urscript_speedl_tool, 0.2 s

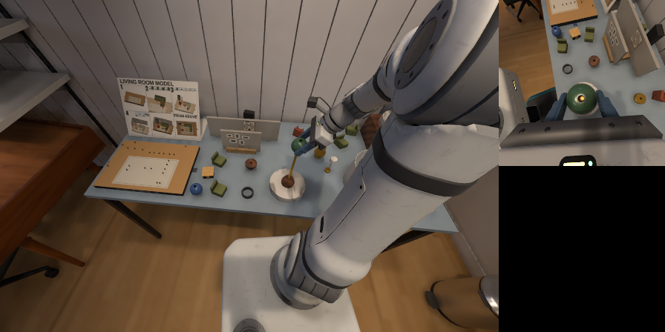R 172 469 437, -48 86 13, 25 -1 97, 54. Base. Camera 752, 0 80 60, 100 0 0

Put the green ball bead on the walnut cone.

speedl(in_tool([-0.009, 0.000, 0.015, 0.00, 0.00, 0.00]), a=5)
rq_move(150)
set_base([0.000, 0.000, 0.00])
